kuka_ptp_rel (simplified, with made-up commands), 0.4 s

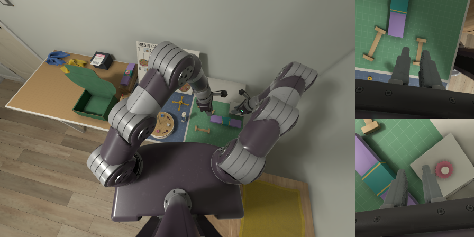R joints 39 66 9 90 60 24 38, 434 -390 67, 24 26 -93, 72 -70 -1, 28. L joints -43 49 2 100 48 27 75, 354 -185 208, -10 -36 -93, -97 25 0, 20. Torso joints 855. Base. Camera 3 -4 889, 42 -1 -91, -2 -100 0

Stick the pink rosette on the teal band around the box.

R: PTP_REL {A1 -1.03, A2 3.25, A3 -3.69, A4 -3.26, A5 -0.70, A6 -3.53, A7 16.37}
